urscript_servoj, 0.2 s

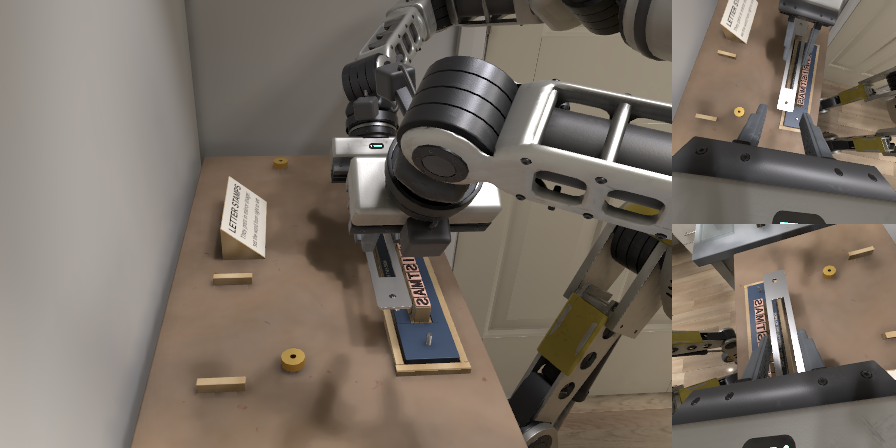R joints 34 77 -52 121 -83 42 -39, 391 -201 74, 28 64 -71, 92 -40 0, 37. L joints 87 17 -85 73 -61 73 -62, 468 -53 173, -24 -57 -79, -92 40 0, 46. Torso joints 386. Base. Camera 751 329 468, -42 -75 -51, -88 48 2
servoj([0.5851, 1.3360, -0.9129, 2.1032, -1.4436, 0.7298, -0.6744]) # right
rq_move(169) # right
servoj([1.5126, 0.2987, -1.4858, 1.2730, -1.0665, 1.2753, -1.0892]) # left
rq_move(148) # left
set_torso([0.386])
set_base([0.000, 0.000, 0.0000])

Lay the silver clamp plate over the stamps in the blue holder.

servoj([0.5663, 1.3068, -0.9524, 2.2094, -1.6338, 0.6877, -0.4850]) # right
rq_move(185) # right
servoj([1.5729, 0.2592, -1.4448, 1.1024, -1.0224, 1.4019, -1.1628]) # left
set_base([0.000, 0.000, -0.0003])
